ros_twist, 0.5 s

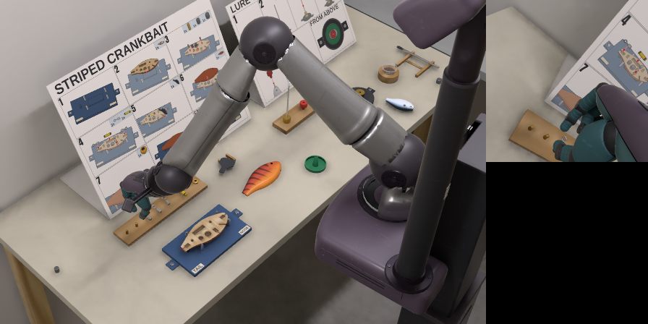R 567 239 73, 5 -1 -100, 99 -13 5, 6, tips 15 30 124, 16 59 125, 6 43 73, -10 40 65, -21 39 59. Base. Camera -303 1023 1408, 41 -57 -71, -80 -59 1

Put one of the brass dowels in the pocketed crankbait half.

twist: {linear: {x: 0.001, y: 0.001, z: -0.012}, angular: {x: 0.00, y: 0.00, z: 0.00}}
gripper: {position: 0.006}
thumb: {thumb_x: 0.000, thumb_y: 0.005, thumb_z: 0.001}
index: {index_x: 0.001, index_y: 0.002, index_z: 0.001}
middle: {middle_x: 0.000, middle_y: 0.000, middle_z: 0.000}
ring: {ring_x: 0.000, ring_y: 0.000, ring_z: -0.001}
little: {little_x: 0.000, little_y: 0.000, little_z: 0.002}
cmd_vel: {linear: {x: 0.000, y: 0.000}, angular: {z: 0.000}}
